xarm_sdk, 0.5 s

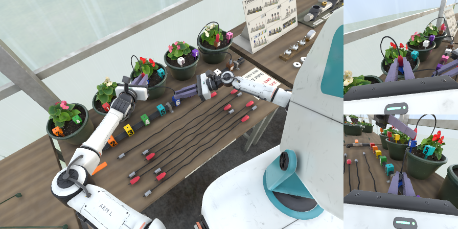R 653 -6 75, 39 85 -34, 91 -42 0, 13. L 742 116 187, 77 -53 -35, -57 -82 0, 17. Base. Camera 72 192 813, 54 -14 -83, -41 -90 -12
right.set_servo_cartesian([652.6, -6.2, 75.0, -180.0, -69.8, 65.2])
right.set_gripper_position(88)
left.set_servo_cartesian([741.7, 116.0, 187.1, -180.0, -69.5, -34.8])
left.set_gripper_position(113)
base.move(0.0, 0.0, 0.0)

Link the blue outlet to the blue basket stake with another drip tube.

right.set_servo_cartesian([650.5, -9.2, 77.0, -180.0, -69.9, 65.2])
right.set_gripper_position(175)
left.set_servo_cartesian([738.7, 118.4, 189.7, -179.9, -69.7, -34.9])
left.set_gripper_position(199)
base.move(0.3, -0.1, 0.0)
